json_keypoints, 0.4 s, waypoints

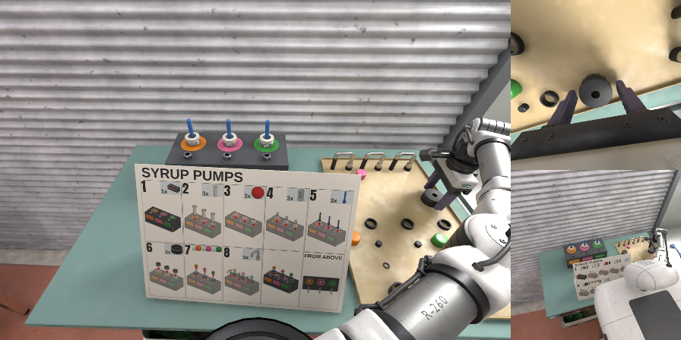R 715 -517 27, 1 1 -100, 99 -12 1, 68. Base. Camera 252 2 566, 72 2 -69, 2 -100 0
{"arm": {"points": [714.2, -517.6, 147.5, 671.4, -511.4, 27.1, 759.2, -522.3, 27.8]}, "base": [0.0, 0.0, 0.000]}

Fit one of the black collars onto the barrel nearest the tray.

{"arm": {"points": [713.8, -517.1, 145.1, 690.9, -513.3, 24.9, 739.0, -519.3, 25.3]}, "base": [-0.1, -0.1, 0.000]}
